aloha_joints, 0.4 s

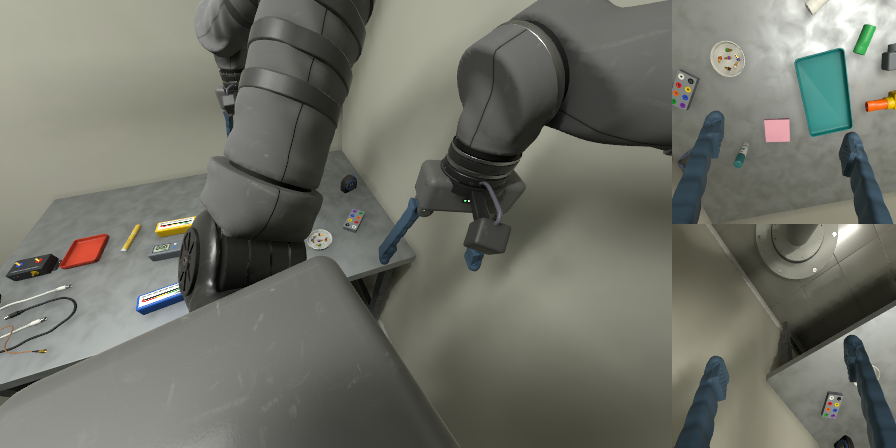R joints 123 -9 -90 96 -88 98 -162, 290 178 327, 0 0 -100, -83 56 0, 124. L joints 144 14 90 111 21 73 103, 146 652 314, 0 0 -100, -83 56 0, 124. Camera 59 69 626, 33 59 -73, 87 -49 0
[2.518, 0.248, 1.572, 1.936, 0.368, 1.275, 1.804, 1.00, 2.142, -0.162, -1.572, 1.681, -1.538, 1.707, -2.834, 1.00]

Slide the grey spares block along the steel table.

[2.516, 0.252, 1.578, 1.936, 0.371, 1.275, 1.800, 0.67, 2.083, -0.271, -1.560, 1.678, -1.607, 1.557, -2.381, 0.68]
